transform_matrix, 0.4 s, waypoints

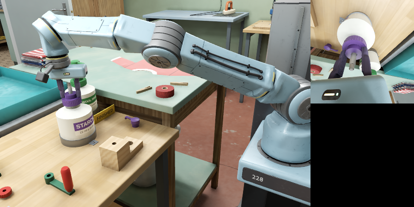R 370 -610 162, 0 1 -100, 58 -82 0, 37. Base. Camera 844 51 475, -75 -51 -43, -55 84 -4
matrix: 0.816 0.579 0.002 0.370 0.579 -0.816 0.005 -0.610 0.005 -0.003 -1.000 0.162; gripper: 0.037
base: 0.000 0.000 0.000

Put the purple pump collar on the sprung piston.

matrix: 0.982 -0.190 -0.004 0.355 -0.190 -0.982 0.004 -0.613 -0.005 -0.003 -1.000 0.161; gripper: 0.000
